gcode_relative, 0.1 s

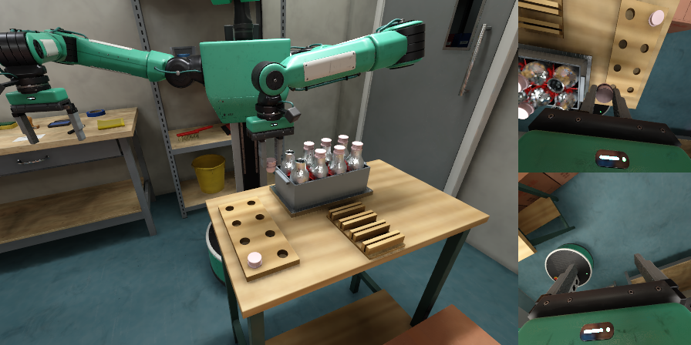R 440 -536 257, 0 0 -100, 0 -100 0, 110. L 530 25 179, 2 0 -100, 25 -97 1, 30. Base. Camera 1114 -58 466, -88 8 -48, 11 99 -4

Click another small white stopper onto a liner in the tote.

T2 G91 G1 X-17.4 Y13.0 Z5.1 A0.0 B0.0 C0.0 S0.3
